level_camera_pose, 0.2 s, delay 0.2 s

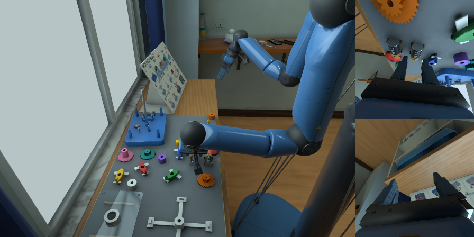R 239 507 1207, -30 94 16, -47 0 -88, 94. L 39 578 636, 5 82 57, -100 0 9, 38. Base. Camera 1502, -2 55 83, 100 4 0
R560627552470594516453500412094 L510644409505582557400500509038 B500500500

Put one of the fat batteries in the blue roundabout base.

L510651409504582557400500508000
